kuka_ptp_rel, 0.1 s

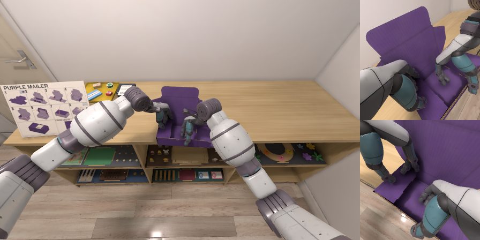R joints 34 17 -28 101 37 -93 36, 592 -26 39, -44 28 -85, 90 14 -41, 70, tips 21 12 153, 30 104 155, 6 99 151. L joints 51 39 -52 104 50 -68 30, 651 87 91, -18 -13 -98, -91 40 11, 50, tips 22 -33 153, 28 -127 154, 6 -80 154. Torso joints 551. Base. Head 0 48. Camera 123 0 709, 67 0 -74, 0 -100 0

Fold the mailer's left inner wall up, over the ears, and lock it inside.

R: PTP_REL {A1 -0.06, A2 0.04, A3 0.02, A4 0.16, A5 0.00, A6 -0.03, A7 0.04}
R: GRIP(84.0)
L: PTP_REL {A1 2.07, A2 -0.66, A3 -1.97, A4 -0.74, A5 0.51, A6 -1.91, A7 -5.48}
L: GRIP(39.4)
L: SET_thumb({thumb_x 0.5, thumb_y -7.6, thumb_z -2.0})
L: SET_index({index_x -0.2, index_y 6.8, index_z 1.6})
L: SET_middle({middle_x 0.1, middle_y 2.5, middle_z -1.1})
